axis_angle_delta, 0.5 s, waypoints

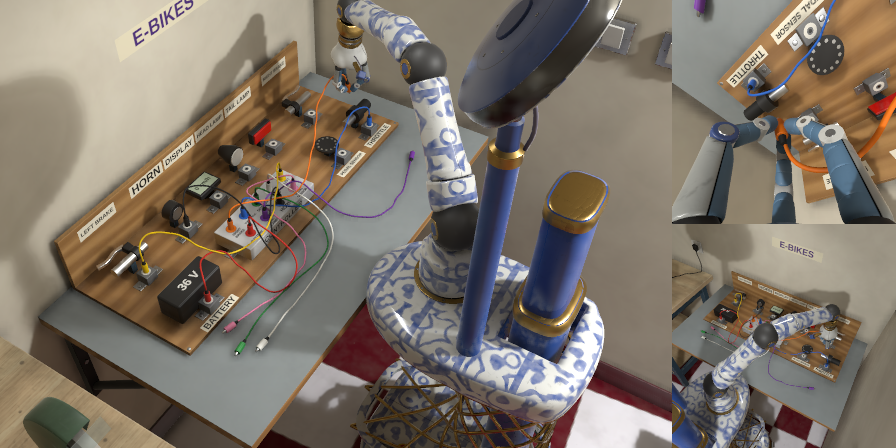R 544 -336 178, 11 -7 -99, 93 36 8, 8, tips 0 -17 145, 8 4 145, -9 5 145. Base. Camera -342 1078 1387, 38 -58 -72, -84 -54 -1

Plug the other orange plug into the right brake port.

position: 10.3 -0.6 -6.3; rotation: 0.33 -0.27 -0.90 21.5; gripper: 0.0; thumb: 0.0 1.5 -0.7; index: -1.8 -1.0 -1.2; middle: 1.7 -1.0 -1.2
